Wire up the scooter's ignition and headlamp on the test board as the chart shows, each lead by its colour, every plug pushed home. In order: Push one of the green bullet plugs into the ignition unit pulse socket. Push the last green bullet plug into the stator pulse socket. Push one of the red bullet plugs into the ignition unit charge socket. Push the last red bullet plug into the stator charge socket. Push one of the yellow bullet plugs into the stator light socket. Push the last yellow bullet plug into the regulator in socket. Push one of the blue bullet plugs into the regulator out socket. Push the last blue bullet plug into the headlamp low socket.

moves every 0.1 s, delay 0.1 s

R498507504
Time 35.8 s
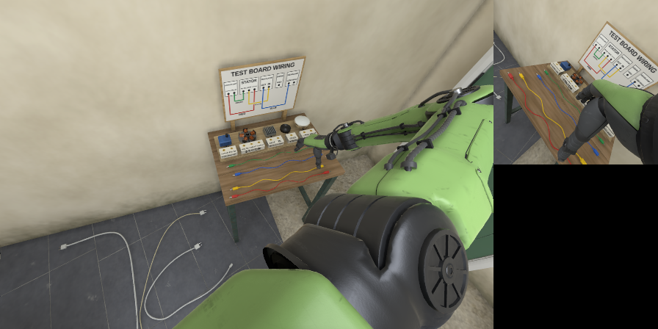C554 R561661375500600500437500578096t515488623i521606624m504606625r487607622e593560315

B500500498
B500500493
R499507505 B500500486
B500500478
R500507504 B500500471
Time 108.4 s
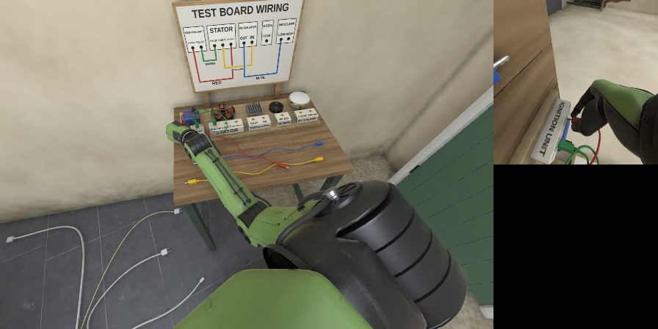C554 R437636392502540591400497504000t508535624i517555626m507545562r489543556e506627293

Rt504507498r500500501
Rt504506499i501493498m500500502
Rt504505499i500494498m500499503r500499502
Rm500499503r500499503
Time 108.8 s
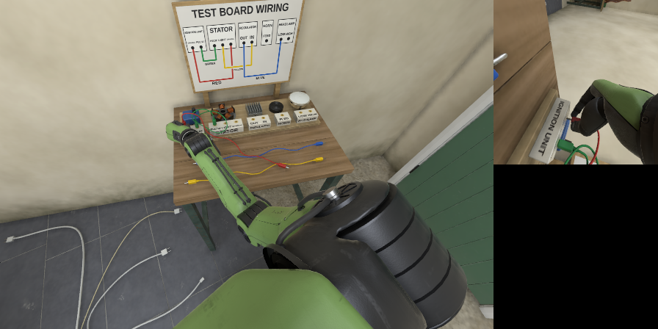C554 R437636392502540591400497504002t510534624i517556626m507545564r489543557e506627293

Rm500499503
hold
hold
R500500500t503506499r500500501
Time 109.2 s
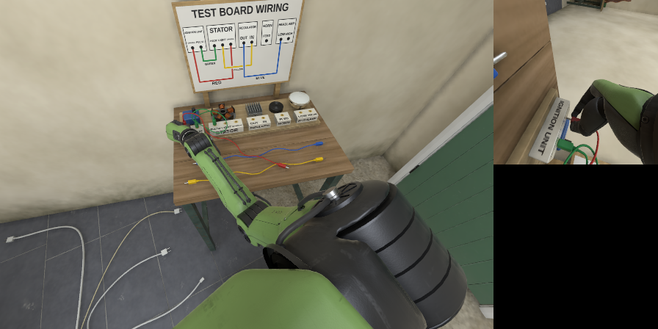C554 R437636392502540592400497504002t510533624i516556626m507544567r489542559e506627293

R499499501t504505499i501495499m499500501
Ri501496499m499500502r500499502
Rt503505499
Rm500500502r500499502
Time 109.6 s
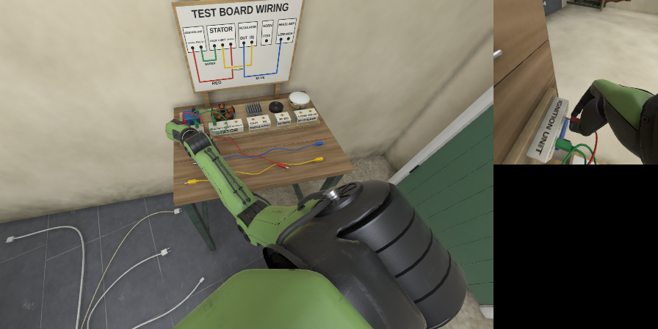C554 R437635392502540592400497504002t512533624i517556626m506544569r490541561e506627293

Rt503504500i500496499m500500502
Rr500500502
Rt503504499
Rm500500501
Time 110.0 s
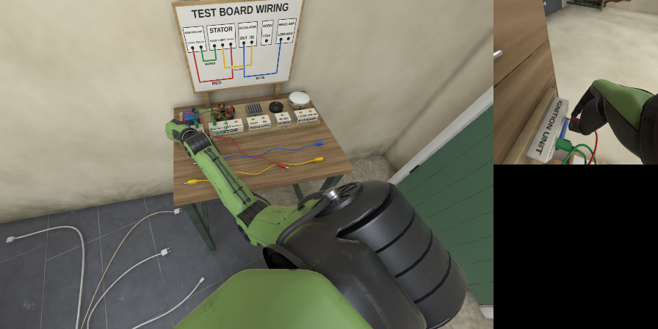C554 R437635392502540592400497504002t513533625i516556626m506544571r490541563e506627293

Ri500497499
hold
Rt500506499i501494498
Rt500507498i501493497m500500499r500500499
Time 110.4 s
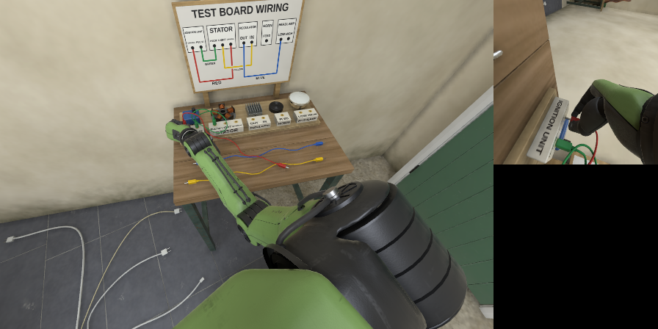C554 R437635392502540592400497504002t513533625i516556626m506544571r490541564e506627293

R500499499500500501500m500500498r500500498
R502492497498501503500i501493498m500500497r500500497
R504485495495503506500m500500497
R506484494490505510500t501507498r500501498
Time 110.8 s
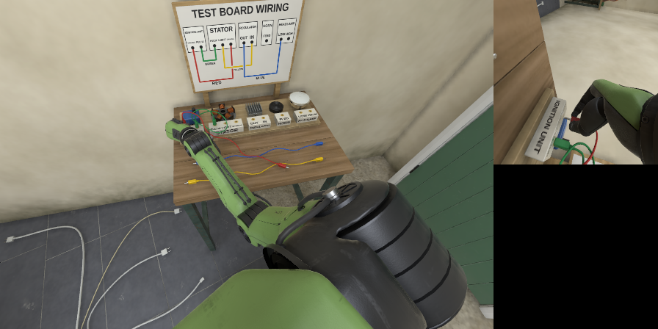C554 R438632391502543590400493506002t512533624i516556626m506544569r490541561e506627293

R507489492486507513500
R508493491483509514500
R508495490482510515500
R508497490482511514500
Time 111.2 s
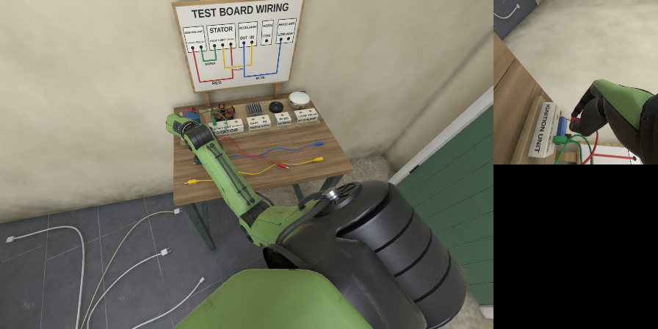C554 R441629387502563578405477521001t512533624i516556626m506544568r489542560e508627293

R508500490482511514500
R508502490482512513500
R508504490482512513500
R507505491482513513500
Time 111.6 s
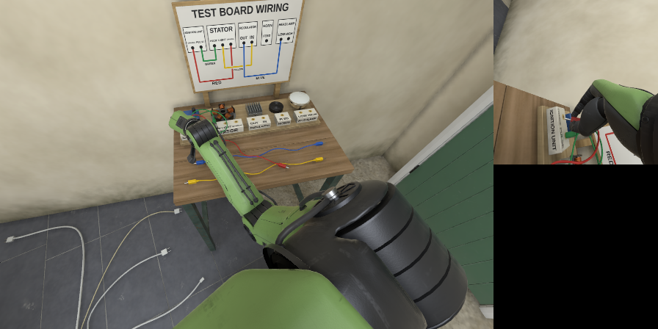C554 R444629382499581559416468543001t511533624i516556626m506544568r489542560e510628294

R506506491482513512500
R505507492482514512500
R505508492482514511500
R504509492482515511500
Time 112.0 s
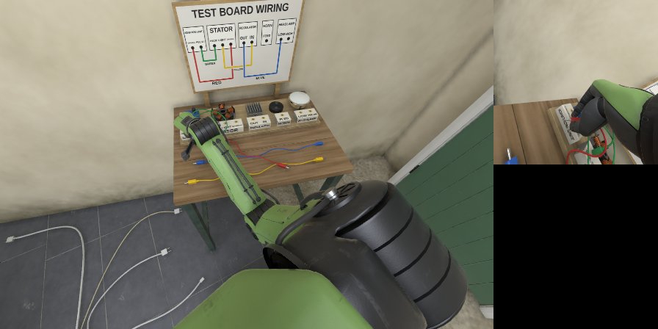C554 R447632378494593537432469566001t511533624i516556626m506544568r489542560e511627295

R503510493483515511500
R503512494484516511500
R502513494484516511500
R501514494484517511500
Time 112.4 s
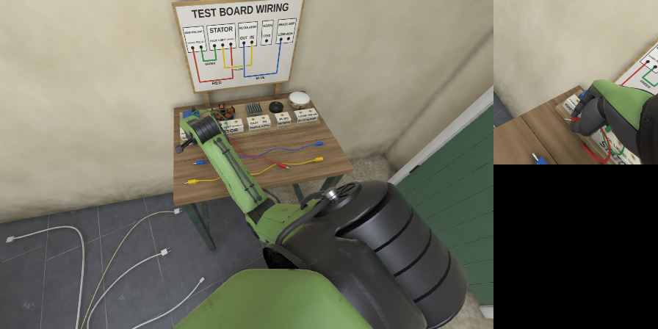C554 R448637374483597514456479588001t511533624i516556626m506544568r489542560e512627295

R500514495485517510500
R499514496486516509500
R498514497488515508500
R496514497490512507500
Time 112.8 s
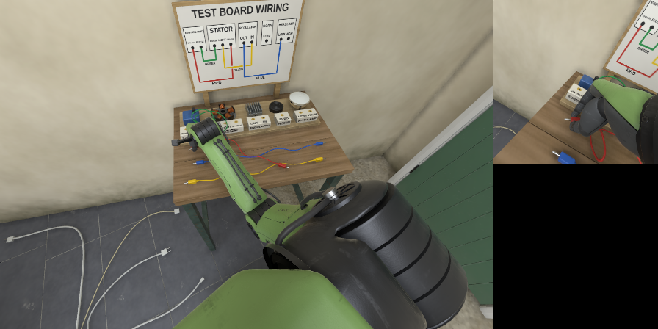C554 R447642372473596502477492597001t511533624i516556626m506544568r489542560e511627295

R496514497492510506500
R495513498495506504500
R495513499497503502500
R496509499498501501500
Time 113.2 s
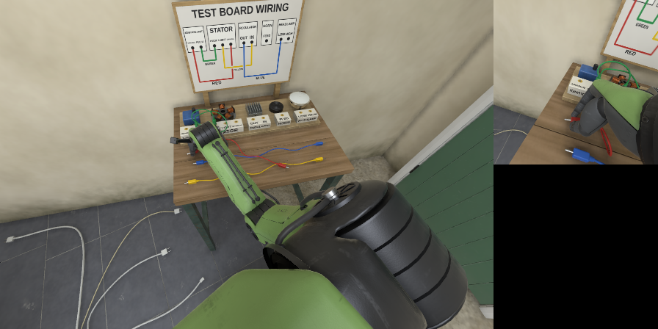C554 R445647371467594496486499599001t511533624i516556626m506544568r489542560e511628294

R498505500
hold
Ri502492497m500500499
Rt501509498i502491497m500500498r500500499
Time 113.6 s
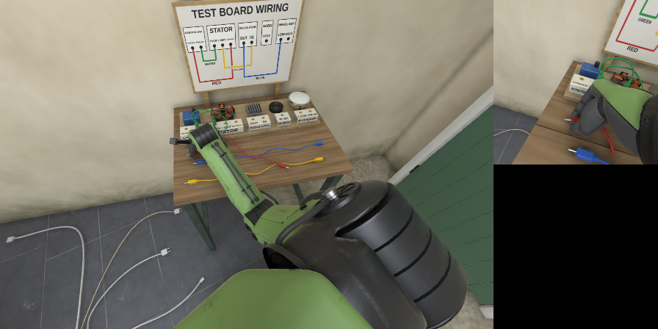C554 R445648371466594495487500599001t511533624i516555626m506544568r489542560e510628294

Rt501510498i502490497r500500498
Rt500511497i501489496m500500497r500501497
Rt500512497i501488496
R500503500t500513496i502487495m500501498r500501498
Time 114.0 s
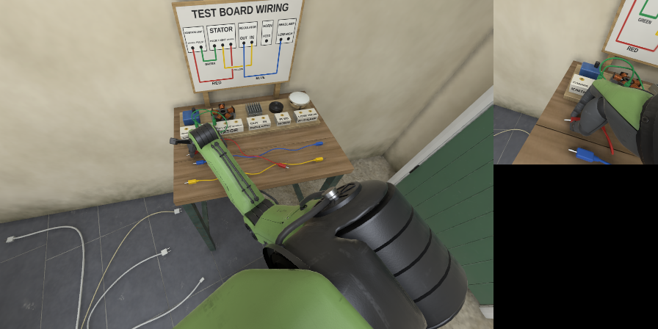C554 R445648371466594495487500599001t510534624i516555626m506544564r489543557e510628295

Rm500501498
hold
R498500498500500501500
R495495493500500502500
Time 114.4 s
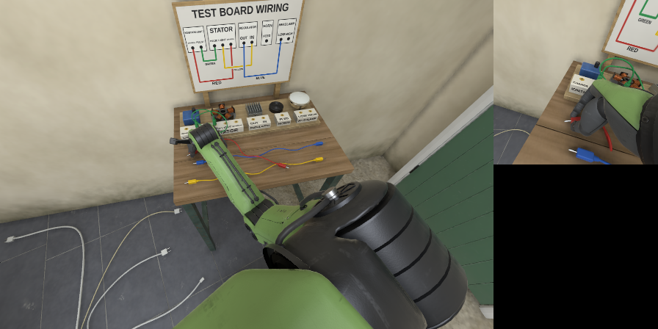C554 R445647370466594495487500599000t508534624i518554626m506545563r489543556e510628294

R492491484500499505500t503510497i500490496
R490491473500499507500t505507499i499494498
R491495466500500509500t506505499i499495498m500500502r500499501
R493501464499500509500t506506499i501495498m500499503r500499502
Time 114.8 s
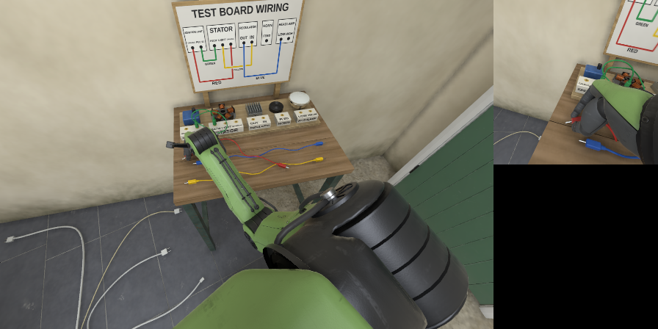C554 R441644359456590495487499599001t509533624i516555626m506545564r489542556e510631286

R495506468498500507500i501493498
R497510474498500506500i501494498r500500502
R498511482499500504500m500500501
R499511488
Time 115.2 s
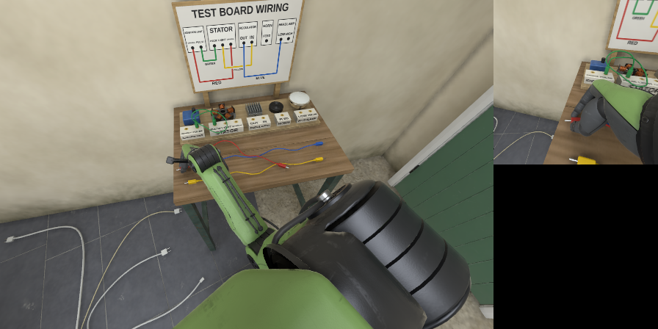C554 R440647350450586494487500599001t510533624i516555626m506544566r489542559e512634275

R499507494499500501500
hold
Rt502507498i501492497
R500504500t502508498i502490497m500500499
